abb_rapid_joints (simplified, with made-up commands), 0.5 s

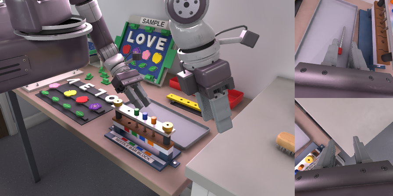R joints 57 14 42 124 -1 -20 155, 227 -440 983, 19 -28 -94, -52 -84 15, 42. L joints -25 50 83 28 -85 -48 -149, 356 -130 840, -5 -79 -61, -100 0 9, 28. Torso joints 826. Base. Camera -152 -597 1239, 66 58 -48, 66 -75 1
T_ROB_R: MoveAbsJ [56.7,14.1,41.6,124.1,-1.1,-19.5,154.5], v10, fine, tool0;
T_ROB_R: g_MoveTo 42.0;
T_ROB_L: MoveAbsJ [-24.6,49.6,83.0,27.8,-85.2,-48.3,-148.6], v10, fine, tool0;
T_ROB_L: g_MoveTo 27.9;
Set_torso [826.4];
Set_base [0.0,0.0,0.0];

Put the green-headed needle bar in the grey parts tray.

T_ROB_L: MoveAbsJ [-33.0,24.2,80.0,58.5,-77.4,-40.3,-96.0], v300, fine, tool0;
Set_base [-0.1,-0.2,0.0];
